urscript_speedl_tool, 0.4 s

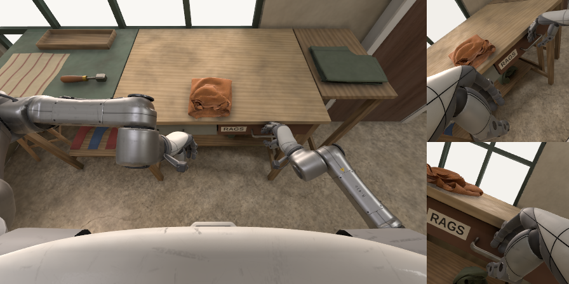R 218 641 411, -28 85 45, -2 -48 88, 26, tips 15 29 134, 25 72 136, 6 71 136, -12 73 132. L -80 530 248, 10 99 -13, -32 -9 -94, 26, tips 15 -29 134, 25 -72 135, 6 -72 135, -11 -72 131. Base. Head 0 59. Camera 1387, 0 86 51, 100 0 0

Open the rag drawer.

speedl(in_tool([0.001, -0.001, 0.014, 0.00, 0.00, 0.00]), a=5) # right
rq_move(189) # right
set_thumb([0.000, 0.000, 0.000]) # right
set_index([0.000, 0.000, 0.000]) # right
set_middle([0.000, 0.000, 0.000]) # right
set_ring([0.000, 0.000, 0.000]) # right
speedl(in_tool([0.000, 0.000, 0.000, 0.00, 0.00, 0.00]), a=5) # left
rq_move(190) # left
set_thumb([0.000, 0.000, 0.000]) # left
set_index([0.000, 0.000, 0.000]) # left
set_middle([0.000, 0.000, 0.000]) # left
set_ring([0.000, 0.000, 0.000]) # left
set_base([0.000, 0.000, 0.000])
set_head([0.00, 0.00])
